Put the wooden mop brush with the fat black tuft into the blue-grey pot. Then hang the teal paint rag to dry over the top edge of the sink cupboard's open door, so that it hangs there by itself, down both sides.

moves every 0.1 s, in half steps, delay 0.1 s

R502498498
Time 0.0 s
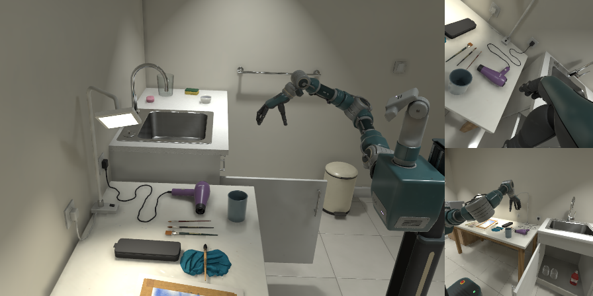C526 R564662651500600499400500500096t515488623i521606624m504606625r487607622l472604602e662646665

Rm500498500
Ri498500500m500481499r500489501l500498501
Ri496500500m500456485r500458494l502476507
Ri495500500m502445462r502437467l506446496
Rm502460457r503450448l507440468
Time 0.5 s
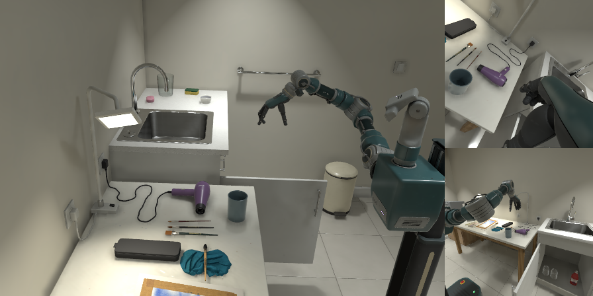C526 R564662651500600499400500500085t515488623i518605624m504571617r487576620l473588608e662646665

Ri498500500m502483470l505462455
Rl501489465
Rm500499494l500500486
Rm500500495r500501495l500501494
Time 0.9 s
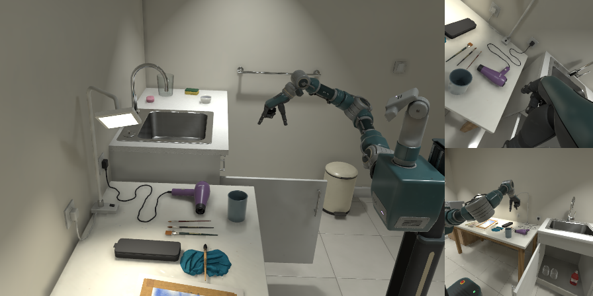C526 R564662651500600499400500500072t515488623i515605624m506543579r490539571l478538564e662646665

R501500496
R500504500498502500500
R499512504496504501500
R497524507492508500500e499530508
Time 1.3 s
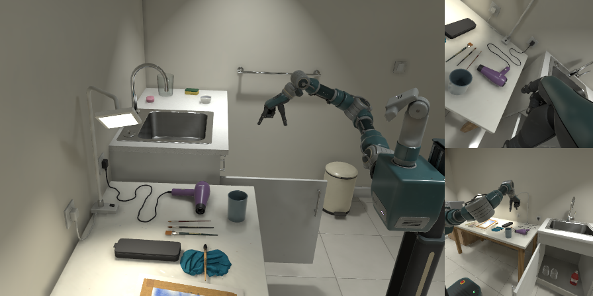C526 R564662651500600499400500500072t515488623i515606624m506544574r490540566l478539560e662646665

R492536509490510500500e499534508
R488546510487512502500e497538507
R482556507484512501500e490554510
R477564502482514501500e486558510
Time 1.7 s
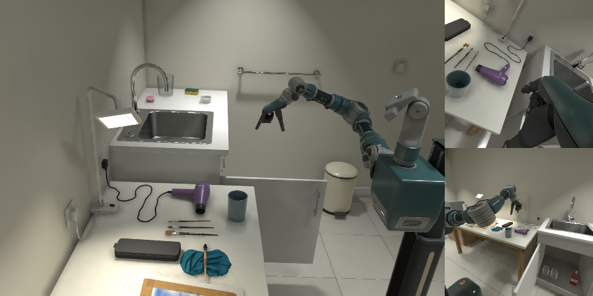C526 R562671653499600491400500508072t515488623i515606624m506544574r490540566l478539560e662652666

R469572490480514498500e476564508
R462578477480512498500e469566504
R452582463480510498500e461568503
R445582447480508498500
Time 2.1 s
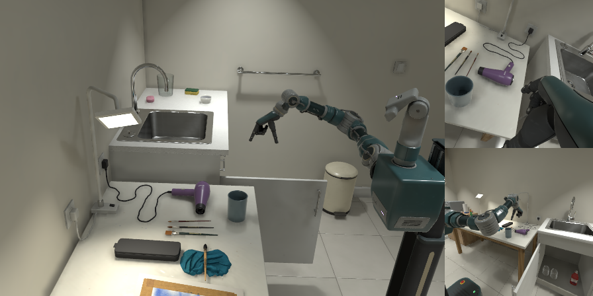C526 R555686650499597476401503516072t515488623i515606624m506544574r490540566l478539560e658665668

R440580430480504498500e444554494
R435576413482502499500e443534489
R432566396484500499500e432526483
R430560375488496498500e419530477
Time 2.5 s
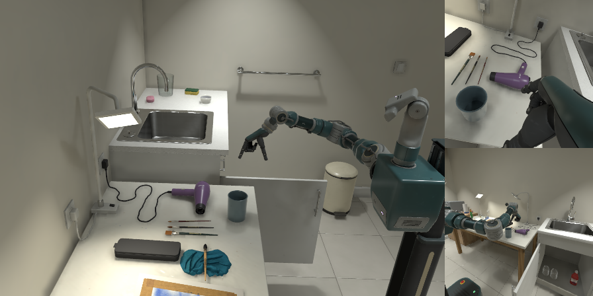C526 R542701635500593464402507518072t515488623i515606624m506544574r490540566l478539560e647678666

R437548372492494499500e420522473
R442536365496492501500e418514468
R451528363499490504500e419504464
R456520364503490505500e418494460
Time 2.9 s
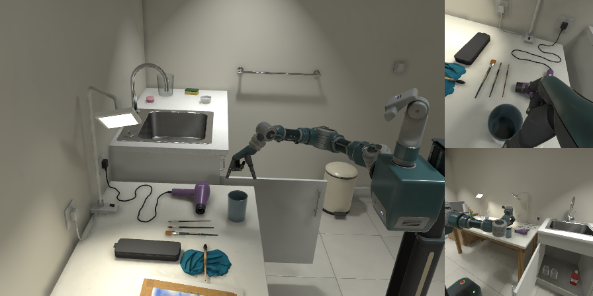C526 R529711609502591459401508513072t515488623i515606624m506544574r490540566l478539560e629683660

R465512371505490505500e424486459
R472508381509488506500e429476458
R478504392511488508500e436466460
R484500403511490508500e444464461
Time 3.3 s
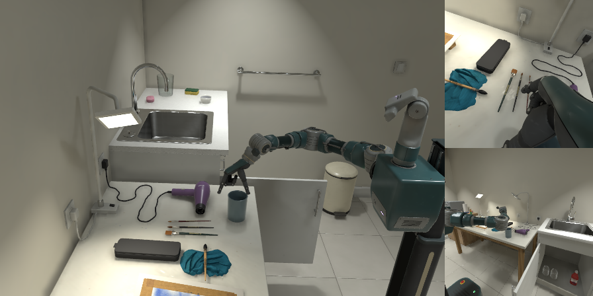C526 R522714583502593464400505505072t515488623i515606624m506544574r490540566l478539560e613680652

R489498417511490508500e452466463
R493498431509492508500e463470469
R494498444509494508500e469472472
R498500457507494505500e476476477
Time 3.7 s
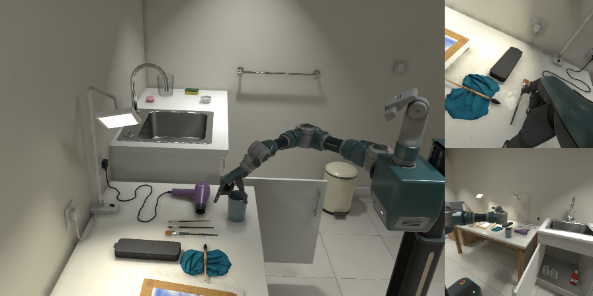C526 R519714568500595470400499499072t515488623i515606624m506544574r490540566l478539560e602673644

R500500469507496503500e483484483
R499498482504498503500e490492488
Re495496493
R503498496
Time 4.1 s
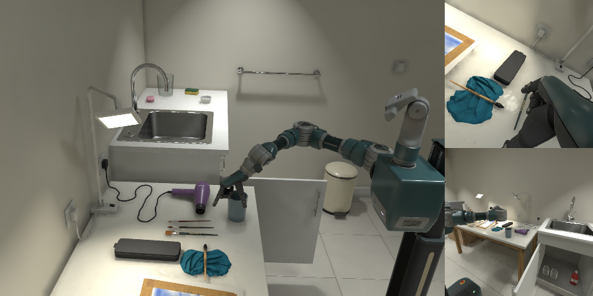C526 R518714563498596474400497496072t515488623i515606624m506544574r490540566l478539560e598669640

hold
hold
hold
hold
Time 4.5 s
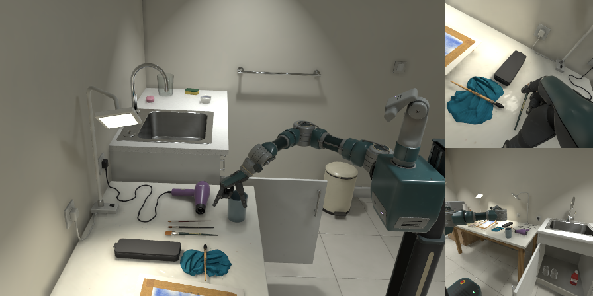C526 R518714563498596474400497496072t515488623i515606624m506544574r490540566l478539560e598668640

hold
R503498496
hold
hold
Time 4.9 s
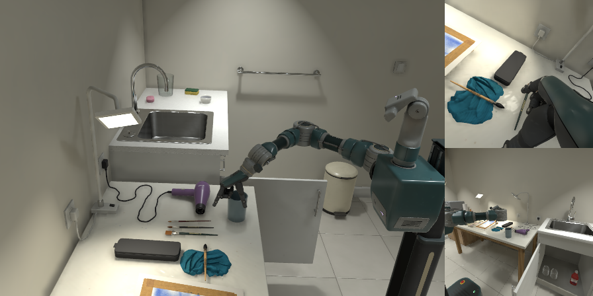C526 R518714563498596474400497496072t515488623i515606624m506544574r490540566l478539560e598668640

hold
R500506492t500503501i500497501
R494516487t500509502i500492502
R484534477t500511501i500489501
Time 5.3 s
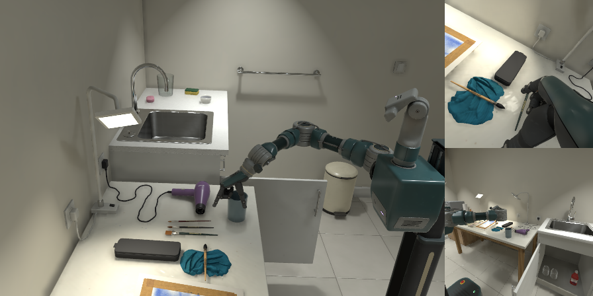C526 R518714562498596474400497496069t515489624i515604624m506544574r490540566l478539560e598668640

R475546471t500512500i500487499
R472556464t500509497i500489493
R471558462t500509492i500488486
R469560460t500512484i500489484
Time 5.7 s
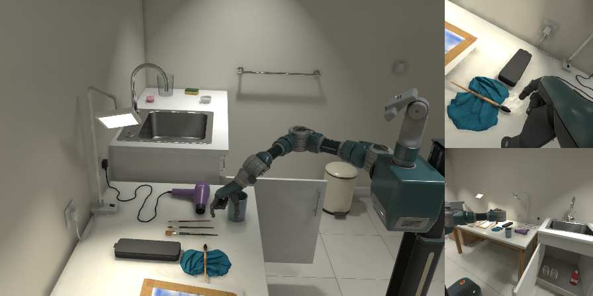C526 R513724556498596474400497496045t515504623i516586621m506544574r490540566l478539560e593672634

R469560460t501510485i501490489
R469560462502500502500t501510490i502490496
R469560462t501511496i501490499
R469560462t501510499i501490500
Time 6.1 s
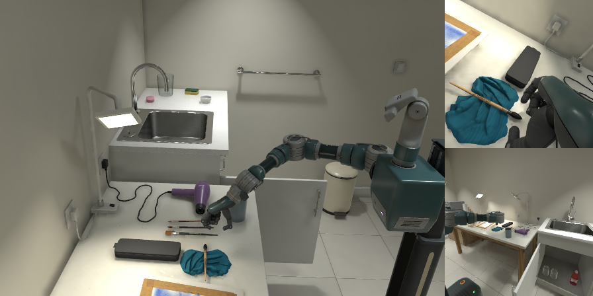C526 R506737548498597474400497496025t517518607i517572608m506544574r490540566l478539560e588679625

R469558462t501510499i501495500
R472558466i500496500
R475554469t500501500i500499500
R484550479500500500500t499498499i501493498m500500499r500500498l500501499
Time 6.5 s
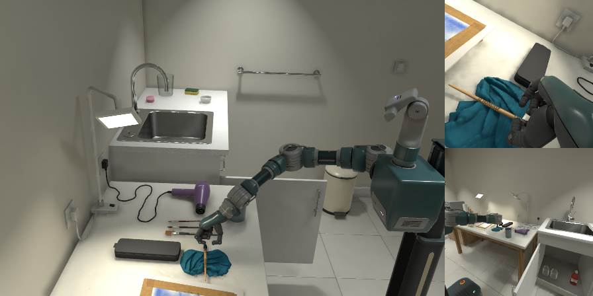C526 R499749541498597474400497496009t518529606i518564608m506543574r490540566l478539560e583685614

R492544486t500497500i500499500m500501500r500500499
R499538496t500501500i500499500m500500501
R502532498t501507498i501495498m500500499r500500499l501500499
R502522498t500501500i500501500m500500501r500500501l501500501
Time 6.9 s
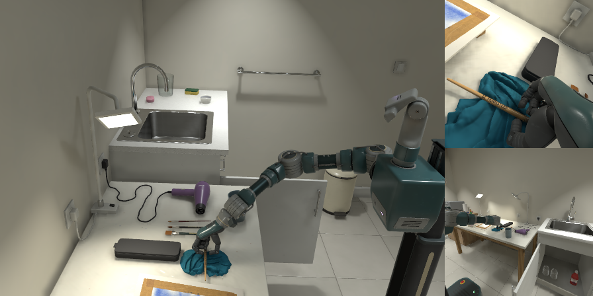C526 R497758539498597474400497496010t517528606i518562607m506544574r490540565l478540559e582690608

R500514498t500501501
R502506498m500500501
R502502498
hold
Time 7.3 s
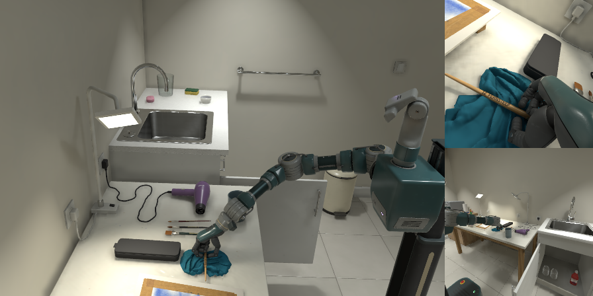C526 R497761539498597474400497496008t517531607i518563607m506544575r490540566l479539560e583692607

hold
hold
Rt500505500i500496501
hold
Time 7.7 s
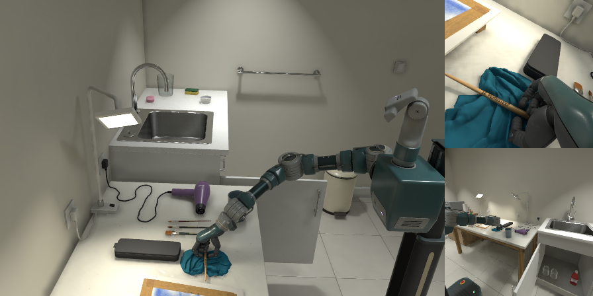C526 R497761539498597474400497496007t517531607i518563607m506544575r490540566l479539560e583692607

Ri500495500
Ri501494500
Rt500501500i501494500
Rt500497499i500499499
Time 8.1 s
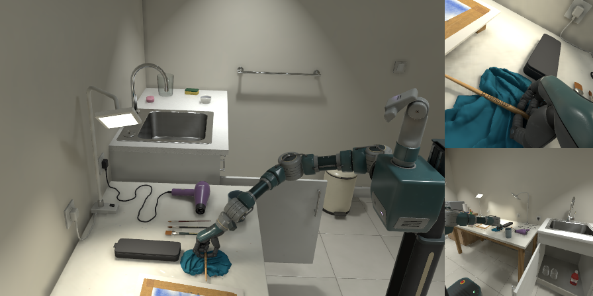C526 R497761539498597474400497496000t517535607i519557609m506543574r490540566l479539560e583692607

Rt500502498i500496497m500500499r500500499l500500499
Rt501504498i501495497m500500497r500500497l500500497
R502496498
R502494498m500500497r500500497l500500497
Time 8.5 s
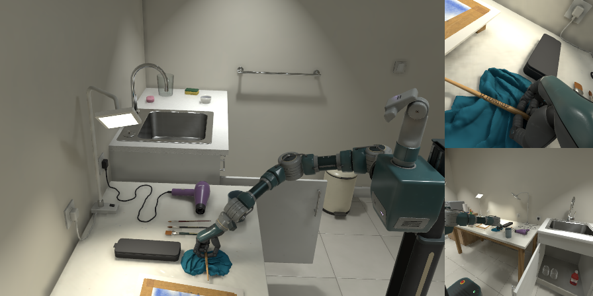C526 R497761539498597474400497496000t518535606i519555608m506543572r490540564l479540558e583692607

R502486498t500504498m500500497r500500497l500500498
R502478498m500500497r500500497l500500498
R502462500m500500497r500500497l501501498
R504448503
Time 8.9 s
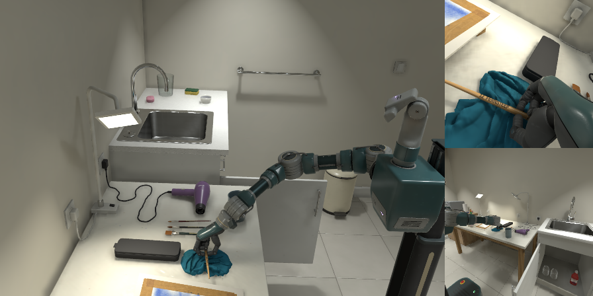C526 R497758539498596474400497496000t517535606i519555608m506543569r490540561l479540555e582691608

R505434507m500500497r500501498l500501498
R508428510
R510432512
R510450512m500501499r499501499l500500499
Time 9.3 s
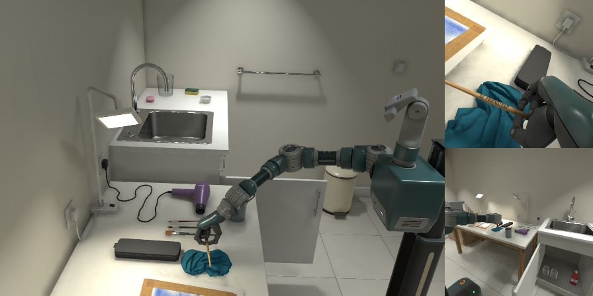C526 R498745541498597474400497496000t517535606i519555608m506544566r490541558l479541553e582685612

R507472507
R504486503
hold
hold
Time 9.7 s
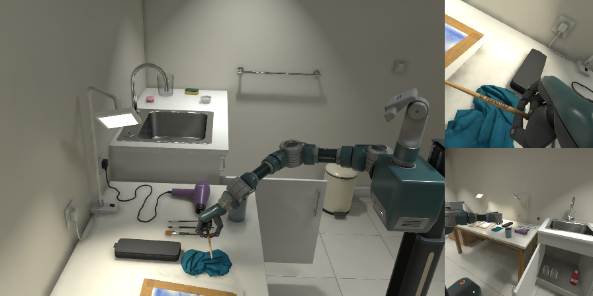C526 R499739542498597474400497496000t517535606i519555608m506544565r490542558l478541552e583681615

hold
R506488509506500501500
R514476525514502501500
R523452549524504500500
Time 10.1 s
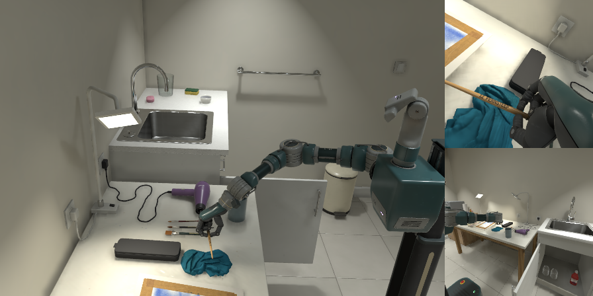C526 R499738544498597476400497496000t517535606i519555608m506544565r490542558l478541552e583681615

R532436567535506500500
R537422582541508500500
R540418589545508498500
R542416591547508499500
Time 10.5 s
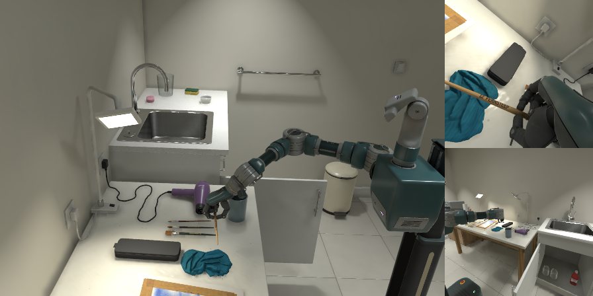C526 R506726559497600500400497500000t517535606i519555608m506544565r490542558l478541552e586671622

R543418594549508499500
R543420594549508499500
R543424596551508499500
R545436598551510499500
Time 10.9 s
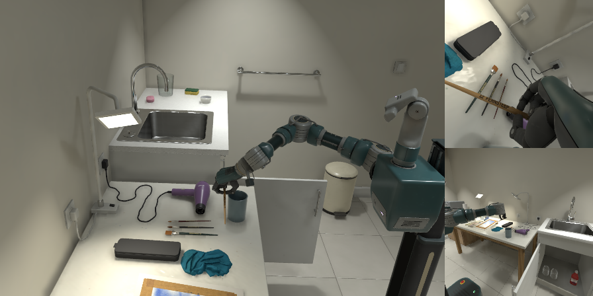C526 R514709580498595532400496504000t517535606i519555608m506544565r490542558l478541552e590658629

R546448604553510498500
R545458606555510498500
R547464608555510498500
R546470602553510500500
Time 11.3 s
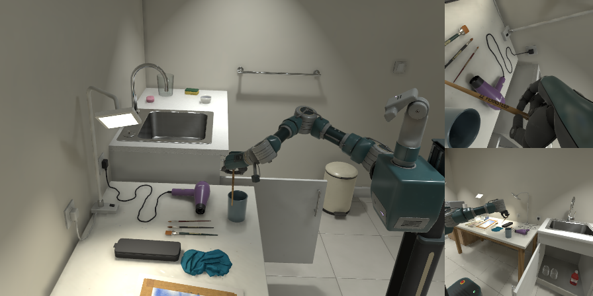C526 R523699602501577564401494509000t517535606i519555608m506544565r490542558l478541552e596650634

R541474593547508499500
R532480569537506499500
R520486544524504500500
R510492520512502500500
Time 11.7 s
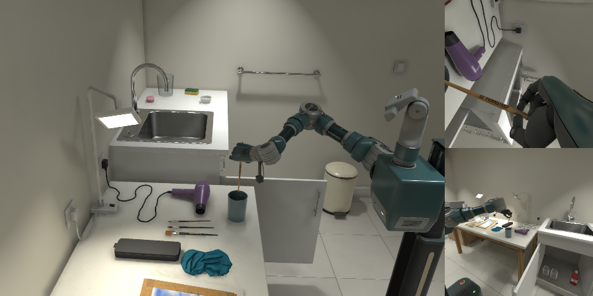C526 R530693621505555583401491512000t517535606i519555608m506544565r490542558l478541552e602648640

hold
hold
hold
R503508496
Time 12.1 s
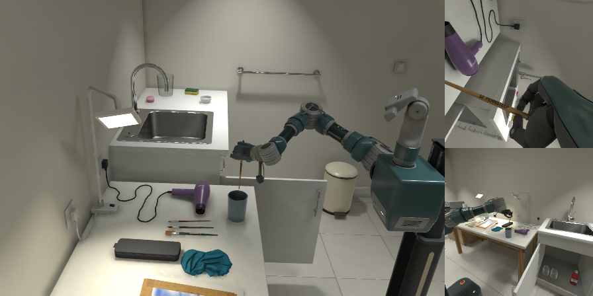C526 R531693622505553585401491512000t517535606i519555608m506544565r490542558l478541552e603647641

R501518494
R501534492
R500548492
R502560490
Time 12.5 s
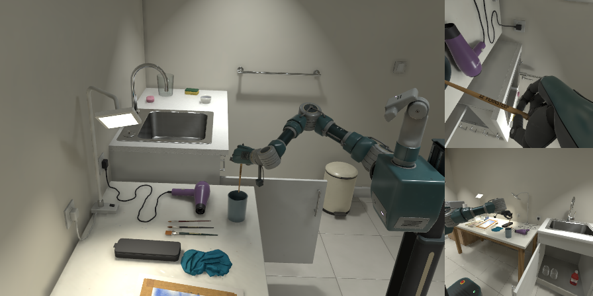C526 R531698622506553585401491512000t517535606i519555608m506544565r490542558l478541552e602649640

R500566488
R501570486
R500570488
R500566488
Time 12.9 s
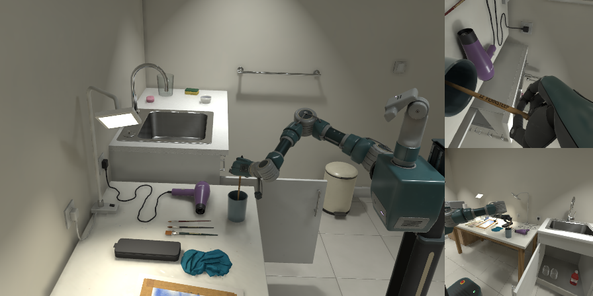C526 R530711620506552585401491512000t517535606i519555608m506544565r490542558l478541552e598654638

R500560490
R502550490
R501538492
R501524492
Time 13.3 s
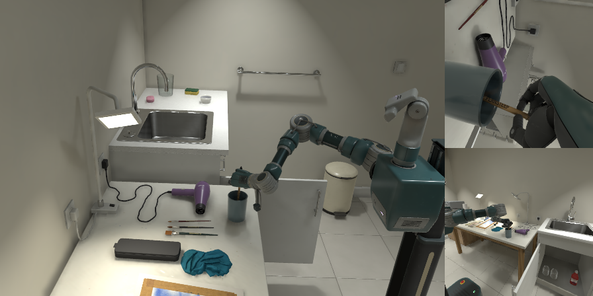C526 R530723618506553585401491512000t517535606i519555608m506544565r490542558l478541552e595660635

R501514494
hold
R502500498
hold
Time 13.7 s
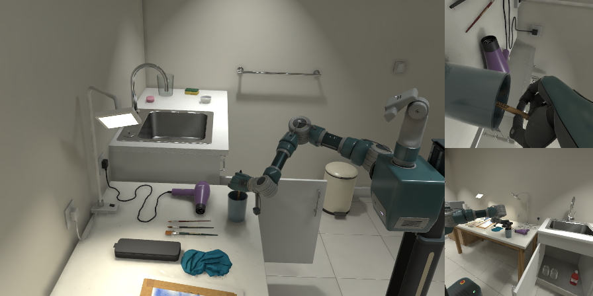C526 R530726617506553585401491512000t517535606i519555608m506544565r490542558l478541552e593662634

hold
R502498498502500500500t501503500i500498501r500501499
Rt501498506i498508511m500497510r500498503l500500501
Rt499479517i498527518m499504535r500496526l503493510
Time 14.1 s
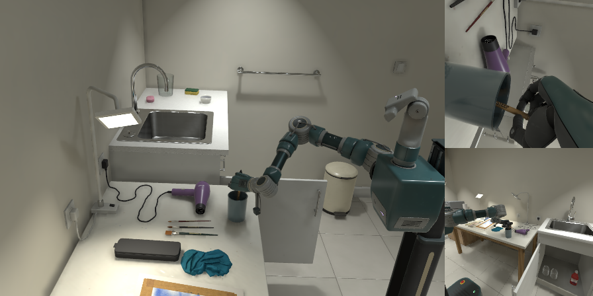C526 R530726617505552585401491512000t518535607i519556610m506544565r490542557l478541552e593662634

Rt498461517i501543513m498539556r498521557l502501538
Rt498460509i503536504m496556547r497553559l497531554
Rt499474501i504520499m496552523r497563535l486565537
Rt499488498m502529503r500542508l492561511
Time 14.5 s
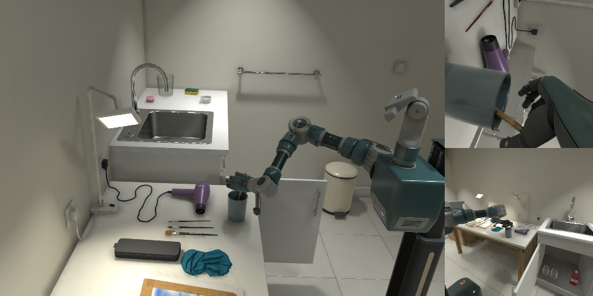C526 R530726617505552585401491512082t516496625i519599625m503586625r487573621l473552604e593662634

Ri501504499m502514499r501518498l501535493
Rr500510498l502509496
Rl501503499
hold
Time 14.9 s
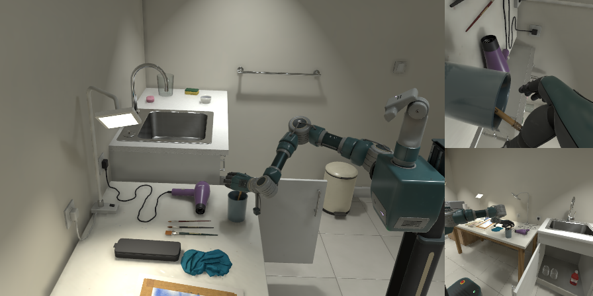C526 R530726617505552585401491512096t515488623i521603625m504606625r487605622l472602603e593662634

Rr500501500l500502499
R501496496t500509501i500497500m500495500r500495500l500498501
R501492492t500515501i500491500m500489500r500489500l500494503
R501484482t500515501i500491500m500487500r500488500l500492504
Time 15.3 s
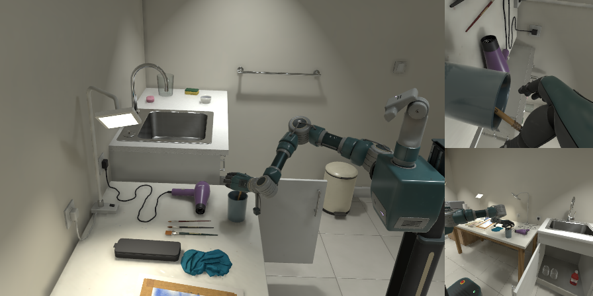C526 R530726617506552585401491512093t515493624i521600626m504603625r487604622l472602604e593662634

R501474472t500513500i500493499m500487500r500488500l500493503
R499468461498500500500t500513500i500492499m500488500r500488500l500492503
R499466453496500499500t500513500i500489500m500488500r500488500l500492502
R496472444490498500500t500506500i501489500m500488500r500488500l500489501
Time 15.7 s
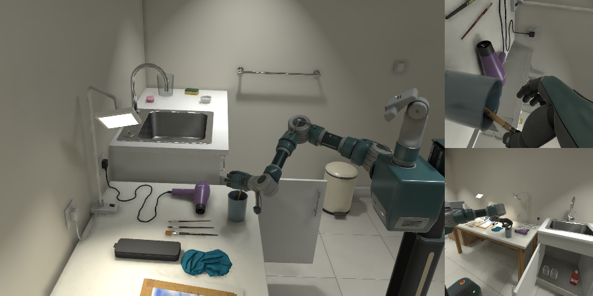C526 R530721611506553585401491512061t515511624i520588625m504587625r487587622l472591608e592660631

R494482436477498502500t500503500i501489500m500494500r500495500l500488501
R491494427465496502500t500502500i500495500m500495500r500495500l500495500
R489506419457494502500i500496500m500497500r500496500l500496500
R488514414451494503500t500504500i500497500m500498500
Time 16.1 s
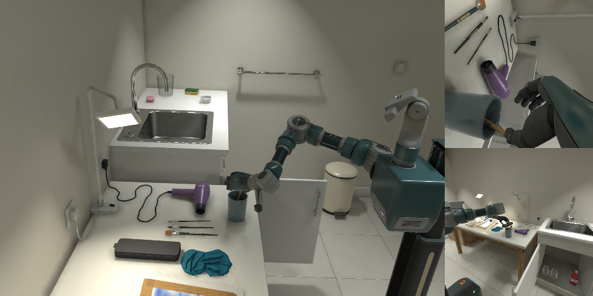C526 R528719598503567574401492511045t515517624i521577626m504577625r487578622l472580609e589659628

R488518412447494502500t500499500i500499500r500499500l500499500
R488518414447494502500t500504500i500497500m500499500l500499500
R488518414447494502500t499500500i500501500
R488520414446494504500t499500500i500501500
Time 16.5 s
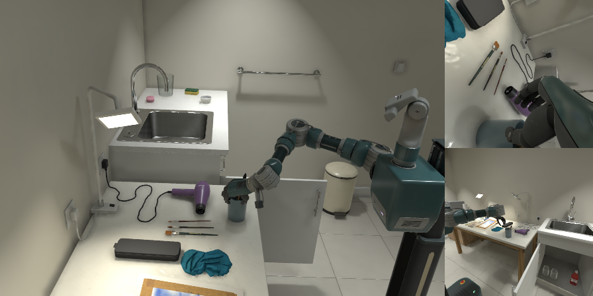C526 R525723579500589546401495510040t515519624i521574626m505575625r487576622l472578609e589662627

R488522414444494504500t500499500
R487522416447494502500
R486520422451494503500
R488518433459494502500
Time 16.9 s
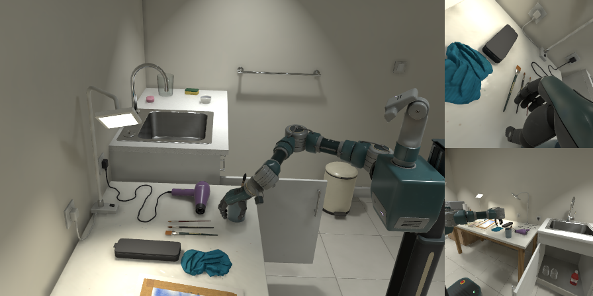C526 R522728561497599510400497508041t515519624i521575626m505575625r487576622l472577609e588669627

R493512452469496502500
R498508469479498502500
hold
hold
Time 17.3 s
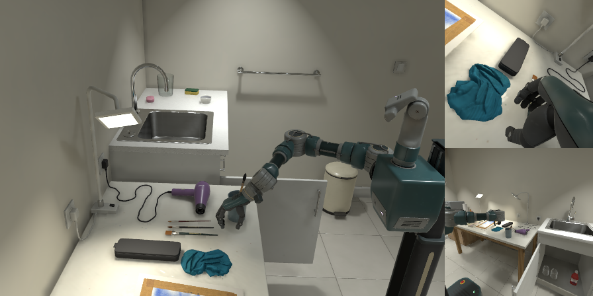C526 R520730551496599490400497506041t515519624i521575626m505575625r487576622l472577609e588674627

hold
R502508490
R500518478
R500536457500498500500
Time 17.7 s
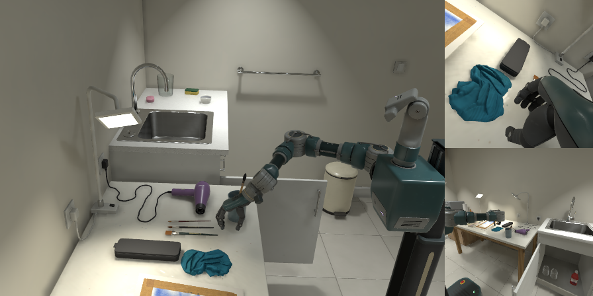C526 R520731550496599489400496506041t515519624i521575626m505575625r487576622l472577609e588675627

R499548441
R498560433502496500500
R498562433
R501560443500498500500
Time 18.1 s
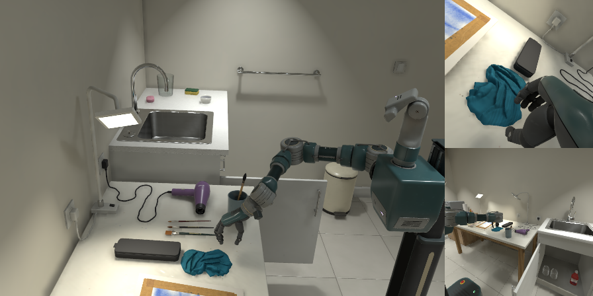C526 R519742539496599490400497504041t515519624i521575626m505575625r487576622l472577609e584680618

R501552460
R500542480
R502538490
R500532498
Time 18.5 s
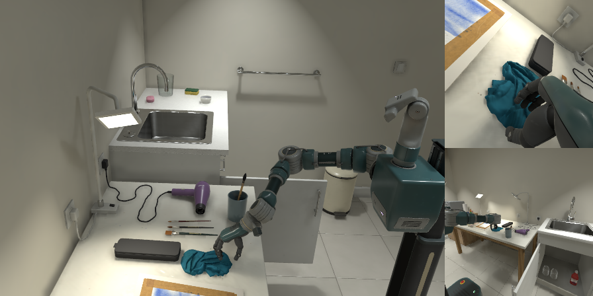C526 R519752532497599490400497504041t515519624i521575626m505575625r487576622l472577609e582686610

R502530498500498500500
R502520498
R502512498
hold
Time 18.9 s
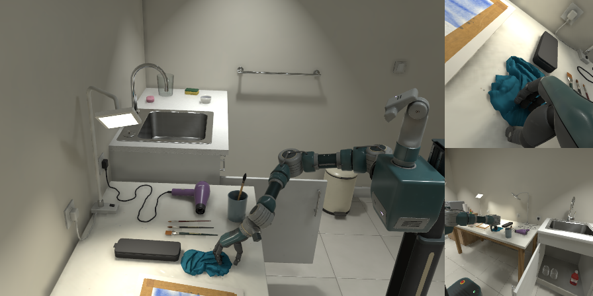C526 R519757532497599489400497503041t515519624i521575626m505575625r487576622l472577609e582689609

hold
Rt500505500i500494500m499495500r500495500l500495500
hold
Ri500494500m500495500r500495500l500495500
